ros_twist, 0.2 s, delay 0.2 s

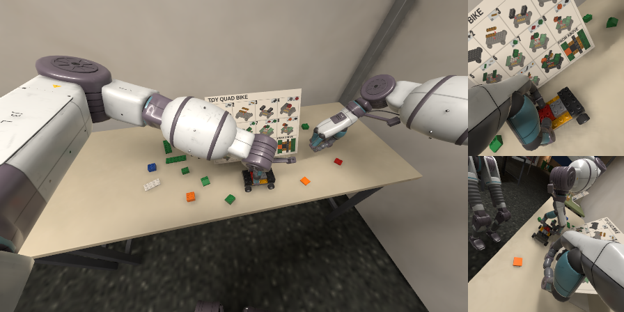R 681 -290 128, 1 0 -100, -27 96 0, 0, tips 23 50 131, 31 66 134, 9 55 79. L 574 -33 45, -17 -3 -98, -96 -21 17, 14, tips 25 -34 134, 26 -80 135, 9 -56 79. Base. Head 6 51. Camera 218 9 604, 63 7 -77, 11 -99 0

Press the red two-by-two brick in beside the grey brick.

right_twist: {linear: {x: 0.000, y: 0.000, z: 0.000}, angular: {x: 0.00, y: 0.00, z: 0.00}}
right_gripper: {position: 0.000}
right_thumb: {thumb_x: 0.008, thumb_y: 0.047, thumb_z: -0.022}
right_index: {index_x: 0.005, index_y: -0.046, index_z: -0.026}
right_middle: {middle_x: 0.000, middle_y: 0.001, middle_z: 0.008}
left_twist: {linear: {x: 0.000, y: 0.000, z: 0.000}, angular: {x: 0.00, y: 0.00, z: 0.00}}
left_gripper: {position: 0.000}
left_thumb: {thumb_x: 0.000, thumb_y: 0.000, thumb_z: 0.000}
left_index: {index_x: 0.000, index_y: 0.000, index_z: 0.000}
left_middle: {middle_x: 0.000, middle_y: 0.000, middle_z: 0.000}
cmd_vel: {linear: {x: 0.000, y: 0.000}, angular: {z: 0.00}}
head: {pan: 0.00, tilt: 0.00}
